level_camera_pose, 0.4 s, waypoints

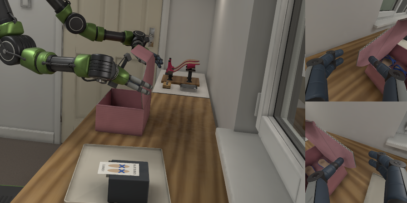R -11 321 1326, 77 42 49, 53 0 -85, 60, tips 0 -39 146, 12 38 146, -12 38 146. L 37 321 1815, 65 42 -63, -69 0 -72, 60, tips 0 39 146, 12 -38 147, -12 -38 147. Base. Camera 555, 2 27 96, 100 -9 0
R497580581577542549553500415060t500500500i500500500m500500500 L509580704565542437431500428060t500500500i500500500m500500500 B500500500

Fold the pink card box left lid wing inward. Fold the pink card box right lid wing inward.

R499580595580542544548500413053t500504500i500497500m500497500 L508580690569542442436500423053t500494500i500504500m500505500
